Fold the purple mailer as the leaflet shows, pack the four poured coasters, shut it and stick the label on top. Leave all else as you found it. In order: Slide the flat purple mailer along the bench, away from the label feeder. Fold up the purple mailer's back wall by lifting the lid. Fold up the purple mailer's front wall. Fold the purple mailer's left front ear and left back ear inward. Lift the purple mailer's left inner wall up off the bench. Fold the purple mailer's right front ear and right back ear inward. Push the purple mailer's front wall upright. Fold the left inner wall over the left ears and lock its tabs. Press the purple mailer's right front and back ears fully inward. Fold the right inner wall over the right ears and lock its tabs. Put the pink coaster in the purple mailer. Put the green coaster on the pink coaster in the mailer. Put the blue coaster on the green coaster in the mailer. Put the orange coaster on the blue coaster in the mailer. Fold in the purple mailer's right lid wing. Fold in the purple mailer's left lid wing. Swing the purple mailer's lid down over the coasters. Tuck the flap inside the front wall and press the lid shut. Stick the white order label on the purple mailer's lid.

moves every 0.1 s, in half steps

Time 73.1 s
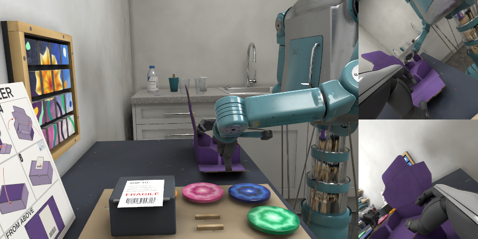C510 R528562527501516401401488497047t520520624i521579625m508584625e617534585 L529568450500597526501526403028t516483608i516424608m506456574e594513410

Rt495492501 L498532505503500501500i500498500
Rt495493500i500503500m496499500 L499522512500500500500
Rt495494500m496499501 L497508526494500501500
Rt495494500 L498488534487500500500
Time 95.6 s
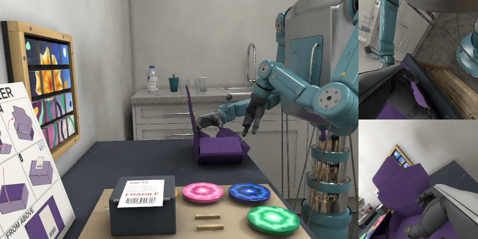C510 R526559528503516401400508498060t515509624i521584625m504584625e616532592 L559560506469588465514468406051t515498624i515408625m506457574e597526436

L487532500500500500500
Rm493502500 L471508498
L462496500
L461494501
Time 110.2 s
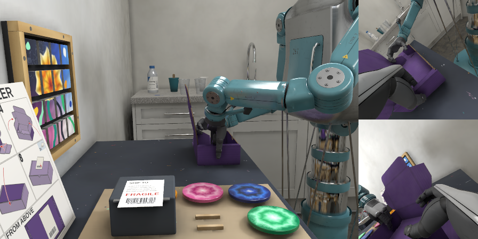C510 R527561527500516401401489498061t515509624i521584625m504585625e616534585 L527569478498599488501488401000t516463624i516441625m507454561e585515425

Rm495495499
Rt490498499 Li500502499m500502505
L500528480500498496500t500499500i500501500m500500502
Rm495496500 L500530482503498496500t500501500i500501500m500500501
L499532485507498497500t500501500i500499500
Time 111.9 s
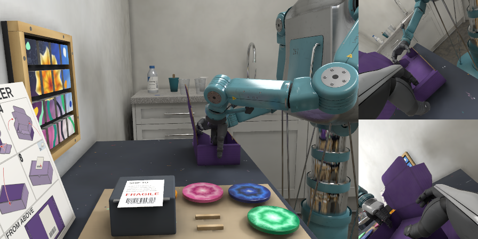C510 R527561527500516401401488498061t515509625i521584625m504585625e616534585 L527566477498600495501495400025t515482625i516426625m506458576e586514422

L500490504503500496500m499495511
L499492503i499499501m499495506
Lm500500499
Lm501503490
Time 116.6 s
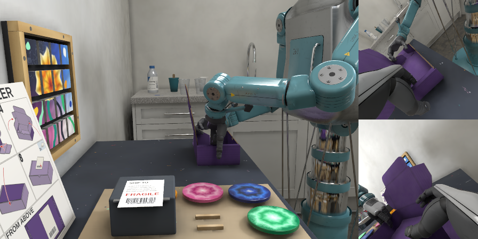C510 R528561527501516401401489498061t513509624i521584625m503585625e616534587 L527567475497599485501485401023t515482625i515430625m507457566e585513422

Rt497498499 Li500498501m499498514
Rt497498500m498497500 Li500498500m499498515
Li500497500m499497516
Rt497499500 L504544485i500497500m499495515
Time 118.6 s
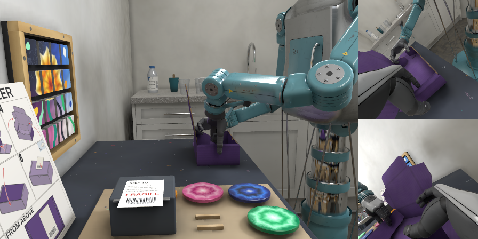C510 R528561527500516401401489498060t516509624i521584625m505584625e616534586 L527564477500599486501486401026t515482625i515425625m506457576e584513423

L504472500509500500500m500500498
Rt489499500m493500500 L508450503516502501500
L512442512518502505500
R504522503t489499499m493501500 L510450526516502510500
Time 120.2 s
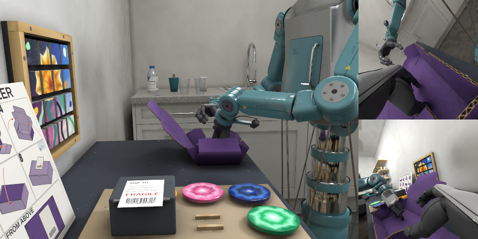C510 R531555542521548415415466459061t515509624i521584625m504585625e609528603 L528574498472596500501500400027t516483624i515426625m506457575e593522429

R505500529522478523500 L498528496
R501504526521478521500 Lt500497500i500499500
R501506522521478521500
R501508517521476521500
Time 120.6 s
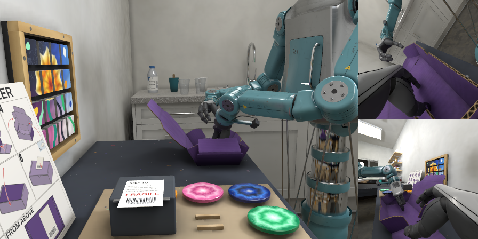C510 R533557548525564428429461441061t515509624i521584625m504585625e605525608 L528574498471596499501500400027t515484624i515426625m506457575e593522429

R501510513519476522500 Li500498501
R501512511519478522500 Lt500494499i500503500m500500499
R502514508519478522500 Lt500489499i501509499m500500497
R502516504521478521500 Lt500485498i501512498
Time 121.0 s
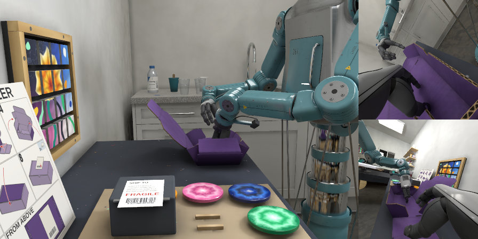C510 R534559550524578442448460425061t515509624i521584625m504585625e601522611 L528574499471596500500500400025t514483624i515427625m506457573e593522429

R502518504521478521500 Lt501486498i501511498m500500497
R502518504519478522500 Lt502491499i501506499m500500497
R504518503519478522500 Lt503496500i501502500m500500497
R503518501521478521500 Lt502500501i500499501m500500497
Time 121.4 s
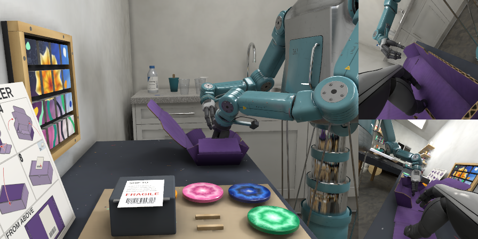C510 R535564552519589458467465412061t515509624i521584625m504585625e598521612 L527574499471596501500501400016t513475623i515431624m506457569e592522429

R501516502522478523500 Lt502502501i500498501m500500497
R504518503520478524500 Lt502503501i500497501m500499498
R505518502519478522500 Lt502504501m500499500
R505520502521478521500 Lt502505501i500496501m500500502
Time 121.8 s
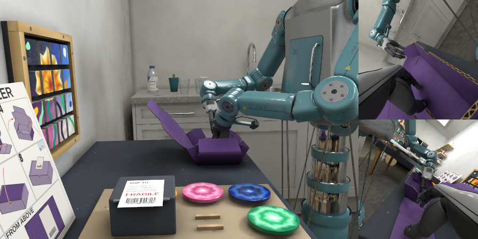C510 R535567553508596474487475404061t515509624i521584625m504585625e596520614 L527574499471596501500501400016t513475623i515431624m506456567e593522429

R504518503521478521500 Lm500500503
R502516504517482518500 Lm500500503
R501510502510490511500 Li500495501
Lm500500502
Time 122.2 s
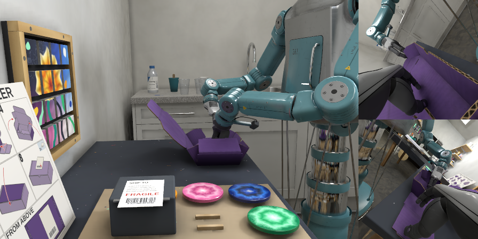C510 R536570554500599485499485401061t515509624i521584625m504585625e596519615 L527574499471596501500501400016t513475623i515431624m506456570e593522429

Lt502506501m500500502
hold
R496498500498502496500
R491492500491510486500 Lm500500501
R486486498485520478500
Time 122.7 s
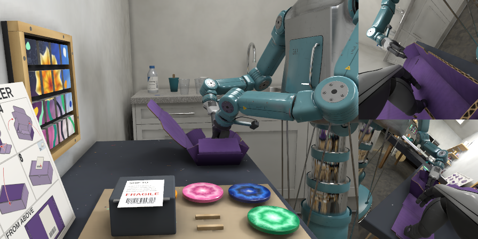C510 R535569553505598481494481402061t515509624i521584625m504585625e595519614 L527574499471596501500501400016t513475623i515431624m506457572e593522429

R484484499483524477500
R486484498483524477500
R487484500482524475500
R485484501482524475500
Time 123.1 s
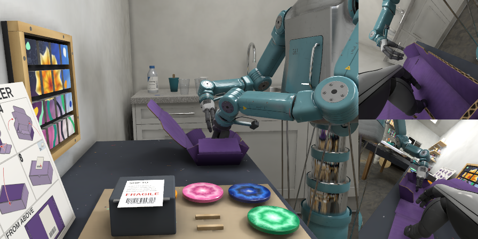C510 R533565553517593466472471408061t515509624i521584625m504585625e595520613 L527574499471596501500501400016t513475623i515431624m506457572e593522429

R485484501482524475500
R486486498484522476500
R486486498484522476500
R486486498482524475500
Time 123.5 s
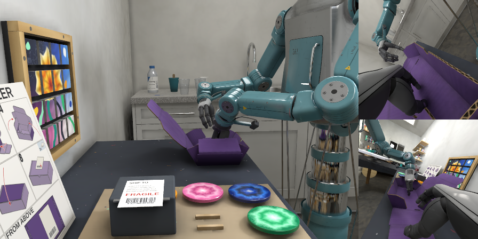C510 R531561552525584451452467418061t515509624i521584625m504585625e595521612 L527574499471596501500501400016t513475623i515431624m506457572e593522429

R488488497482524475500
R487490495484524476500
R486492493484524476500
R486492493482524475500
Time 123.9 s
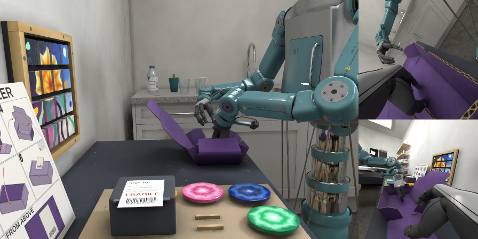C510 R528558550529572437433468433061t515509624i521584625m504585625e597522610 L527574499471596501500501400016t513475623i515431624m506457572e593522429

R487494491482524475500e509506496
R488496488483524477500
R488498488483522477500
R488498488482522475500
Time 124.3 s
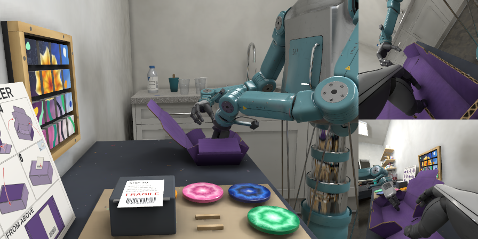C510 R526556548529557423418473449061t515509624i521584625m504585625e599524608 L527574499471596501500501400016t513475623i515431624m506457572e593522429

R487498486484524475500
R489500485484524476500
R488500484483524477500
R488500484482524475500
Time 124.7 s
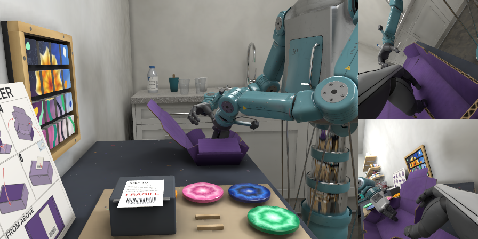C510 R524555544523542412407484468061t515509624i521584625m504585625e602526605 L527574499471596501500501400016t513475623i515431624m506457572e593522429

R488498484482524475500
R489500485484524476500
R489500485484524476500
R488500484483522477500
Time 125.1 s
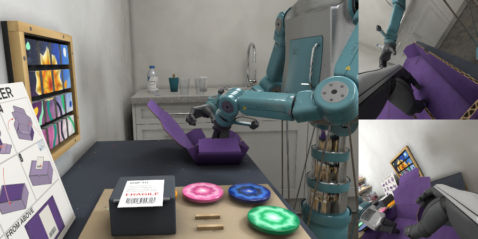C510 R521554541513528405401498486061t515509624i521584625m504585625e607528603 L527574499471596501500501400016t513475623i515431624m506457572e593522429

R488500479482524475500
R485500472484522476500
R479502464488516484500
R474506459493510490500
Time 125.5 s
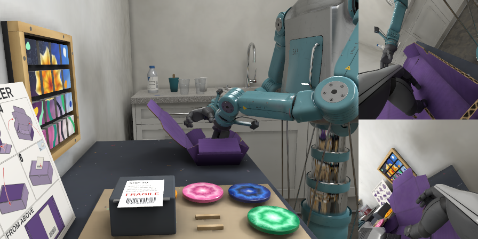C510 R517554534503516401401511499061t515509624i521584625m504585625e609530599 L527574499471596501500501400016t513475623i515431624m506457572e593522429

R475510461
R482516466499502498500
R494522478
R506524490
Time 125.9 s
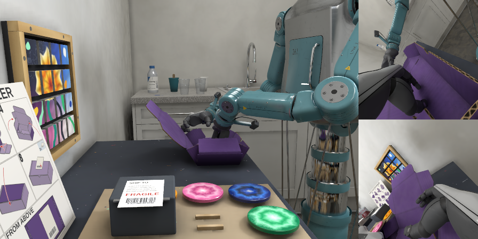C510 R515557528502515401401512500061t515509624i521584625m504585625e605532593 L527574499471596501500501400016t513475623i515431624m506457572e593522429

R518516496
R525508497
R528504498
R530506497
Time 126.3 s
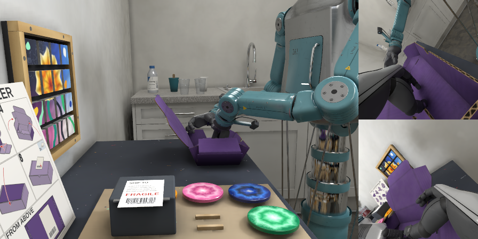C510 R520558528502515401401511500062t515509624i521584625m506586625e610532593 L527574499471596501500501400016t513475623i515431624m506457572e593522429

R530508497
R528512498m498498500
R526516499
R523516498m497497500
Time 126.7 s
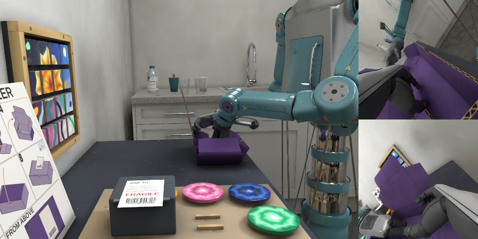C510 R526559527501515401401510500061t515509624i521584625m507585625e615532593 L527574499471596501500501400016t513475623i515431624m506457572e593522429

R514516498
hold
hold
R499514498 L507504501485498501500
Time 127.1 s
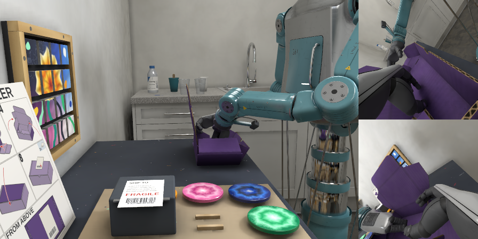C510 R527559527501516401400510500061t515509624i521584625m507585625e617532593 L527574499471596500501500400017t513476623i515430624m506457572e593522429

R499516498m496498500 L514480511472494502500t502508502i500492502m500500501
Rm494499500 L517458523469490504500t501512501i501487501
Rm493500501 L512440525468488506500t500517500i500483500m500500502
Rm493501501 L518434525468488506500t500516500i500485500
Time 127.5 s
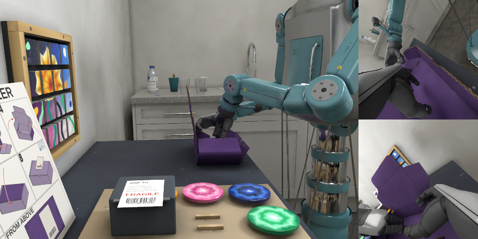C510 R527559527501516401400509500060t515509624i521584625m506583625e617532592 L531565502468592476508478403041t515492625i515414625m506457574e589522433

L531432523472490506500t500510500i500491500
L552440517484494503500
Rm493501500 L575454509
L590478504497500499500
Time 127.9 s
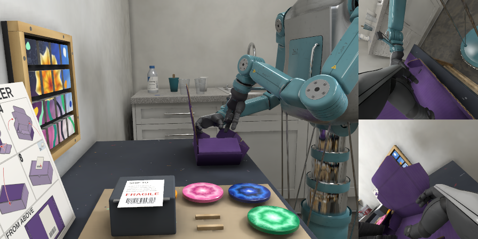C510 R526559527501516401400509500060t515509624i521584625m506584626e617532592 L544553504467588466512468406051t515499625i515408626m506457574e588521437

Rm492501499 L592496503
L573518505
L546536503
Rm493502500 L522548501
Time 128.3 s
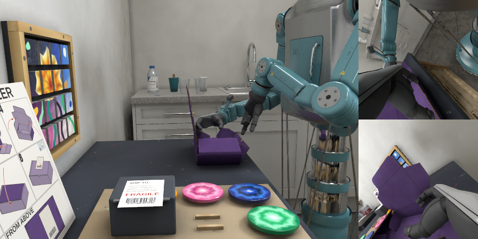C510 R526559527501516401400508500060t515509624i521584625m505583625e617532592 L558558505467588465512468406051t515499625i515408626m506457574e596526435

L504548500
Rm492502500 L487530500
L471508500
L463496502
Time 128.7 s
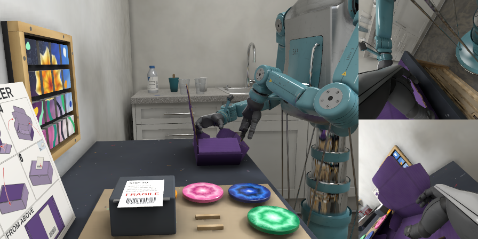C510 R526559527501516401400508500060t515509624i521584625m504584625e617532592 L554562505467588465512467406051t515499625i515408626m506457574e597526435

Rm493502500 L462494500
R504526500499500498500 L461494501
R506530499500500504500 L462494500
R506532499500498509500 L476498500
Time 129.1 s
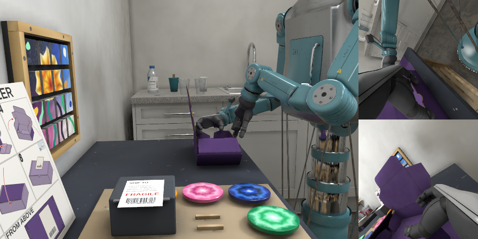C510 R527560527500516401400501500061t515509624i521584625m504585625e618533589 L548561505468588465511467406051t515499625i516409626m506457574e593524436

R506534499500498509500m493502500
R506534499500500509500 Li498499499
R506534499499500507500 L497498499i498498499
R504530500m493499500 L510488498
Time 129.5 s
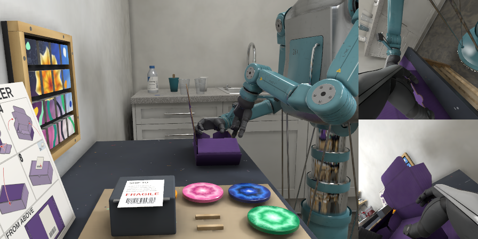C510 R528561526498515401401487500061t519510624i521584625m504588625e618534583 L548561505467588465511467406051t515499625i515408625m506457574e592524436

Rm493498500 L522472494i498498500
R504526500500500491500t495499500m493497500 L515450484504500498500
L495434471508500494500i500501501
R502526499t494499500m493496500 L477446460518502487500i501501500
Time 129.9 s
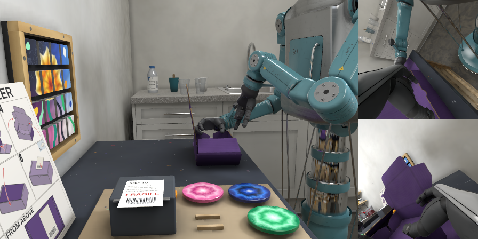C510 R528562526498516401401487500061t519510625i521584625m504588625e618535583 L549550501469590470511472405052t515499625i514407626m506457574e591523433

Rt493498500m493495500 L469472453525504482500
Rt492499499 L467490449528506480500
Rt492499499 L468496451530506479500
Rt491499499m494495499 L469498453530506479500
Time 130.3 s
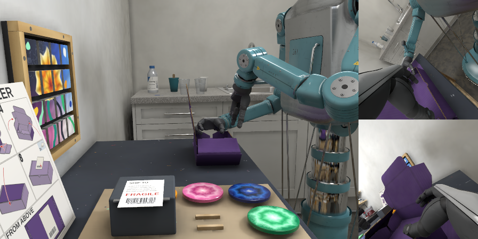C510 R528561526498516401401487500061t518510625i521584625m504586626e618535583 L544547492482598491504491400051t515499625i515408625m506457574e593519422

L467500454531504481500
Rt491498499 L467504454532504483500
Rt491498499m494496500 L468506455532504483500
Rm494496500 L469510457533504486500
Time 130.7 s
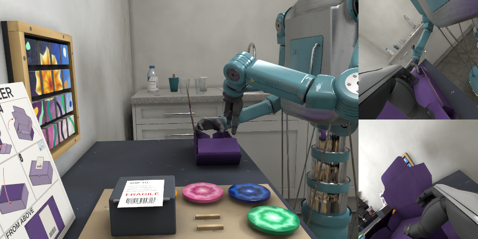C510 R527561526498516401401487500060t517510624i521584625m504585625e618535583 L538548483495599514501514401051t515499625i515408625m506457574e595517415

Rt491498499 L470514459535504490500
Rt490497499 L471518461534504493500
L471520463536502496500
L470522465537500498500
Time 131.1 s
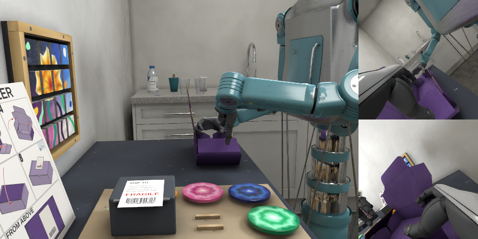C510 R527561526498516401401488500061t516509624i521584625m504585625e618534583 L532551475499592540500540408051t515499625i515408625m506457574e596518415

Rt490498499 L471524467535500499500
L472524469533500500500
Rt490498499m495496501 L476522472531500501500
L483516482520500500500
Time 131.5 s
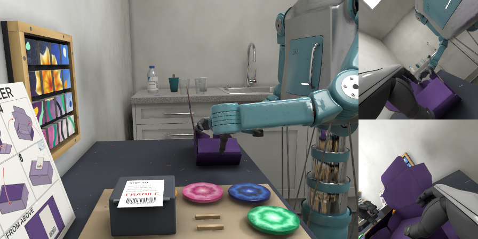C510 R527561526498516401401488500061t516509625i521584625m504585626e618534583 L527555470499579561500561421051t515499625i515408625m506457574e593518420

hold
Rt489498498 L497502499500500500500
Rm495496499
hold
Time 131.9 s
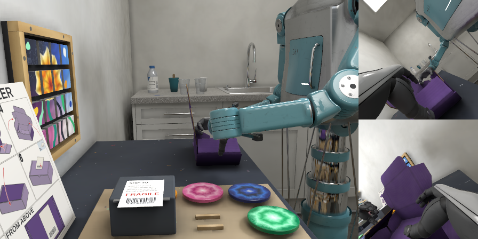C510 R527561526498516401401488500060t516509624i521584625m504584626e618534583 L527555469499579562500562421051t515499625i515408625m506457574e592518421

Rt489498499 L496502502
L496504502t500498500i500504500
L495516503506502499500t500493500i500509500
L496528506511502499500t500489500i500513500
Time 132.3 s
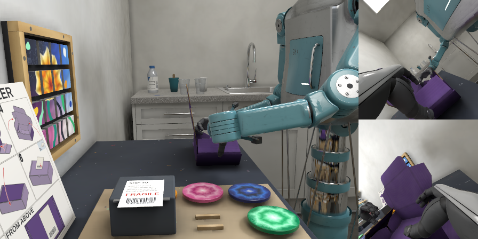C510 R527561526498516401401488500061t515509624i521584625m504584625e618534583 L527557470500577564500564423044t515495625i515414625m506457574e590518422

L497526517t500489500i500513500
Rt489499499 L497518526t500490500i500512500
Rm495497500 L496510529491500500500t500504500i500512500
L498504529480500500500t500502500i500503500
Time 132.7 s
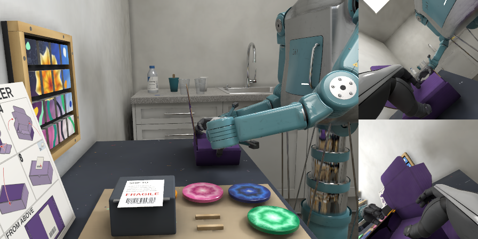C510 R527561526498516401401488500061t515508625i521584625m504584625e618534583 L527560475500578562500562422031t515489625i515429625m506457574e589518425

L498500528476500500500t501491499i501507499m500500498
L498500528476500500500t502472495i503520494m500500497
Rt489500498 L498502528473500499500t504459488i505533486m500500497
L499504525469500499500t503465488i504528486m500500497
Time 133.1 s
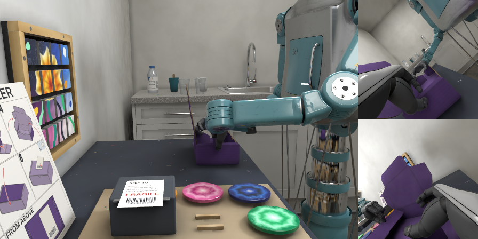C510 R527561526498516401401488500061t515509624i521584625m504585625e618534584 L527561479500589545500545411004t516471622i518447620m506457571e591519424

L498508519467500500500t503470488i503521490m500500497
L499512516467500500500t502473490i502516493m500500497
L499514516467500500500i501515494m500500497
L499518516464500499500t503472489m500500497
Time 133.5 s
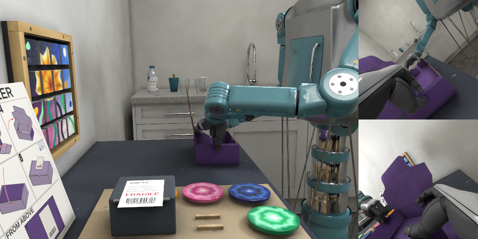C510 R527561526498516401401488500060t515510624i521584625m504585625e618534583 L526562480499598521500521402001t516470622i519451620m506457568e589517423

Rt489498499 L501522515464502499500t502476491i501511495m500500497
L501526513463502497500t501484495i499506497m500500497
L501530511463502497500t500492498i498499500m500500497
L500534509464500499500t499497500i498494503m500499498
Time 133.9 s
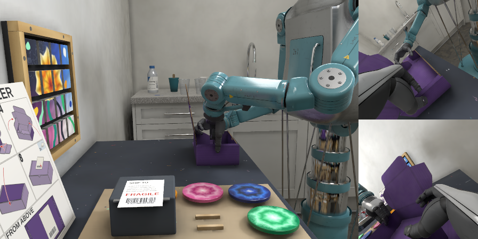C510 R527561526498516401401488500061t515509624i521584625m504585625e618534584 L527565480499600494499494400002t516471622i518450620m507456564e585515424

L499532507467500500500t499500501i498491504
L498524505471500500500t500502501i499492503m500499499
L498522501479500499500t500503501i499494502m500499500
Rm496496499 L497520499t500497500i500502501m500500502
